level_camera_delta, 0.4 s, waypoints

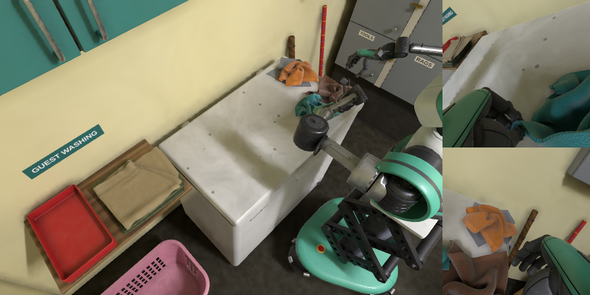R 576 907 1032, -24 97 -4, -48 -8 87, 45, tips 15 17 124, 21 77 125, 4 77 125, -12 78 121, -27 80 109. L 389 1002 805, 1 100 5, 100 -1 0, 0, tips 18 -48 121, 22 -58 126, 4 -49 123, -12 -50 122, -28 -52 109. Base. Camera 1906, -3 83 56, 100 4 0

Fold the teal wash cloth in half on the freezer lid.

R500499501500500500499t500500500i500501500m500501500r500500500l500500500 L491490491506528500500t502469481i497527487m501507496r500502500l500502500 B500500500
